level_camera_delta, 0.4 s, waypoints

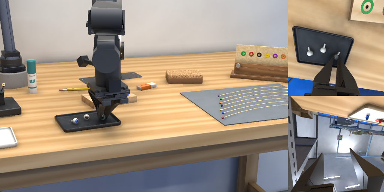R -487 299 941, 53 18 -83, 77 31 56, 75. L -94 402 1096, 1 100 2, 91 -2 41, 13. Camera 421, 1 31 95, 100 -2 0

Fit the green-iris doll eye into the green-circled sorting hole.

R500500500 L500498501500500500497
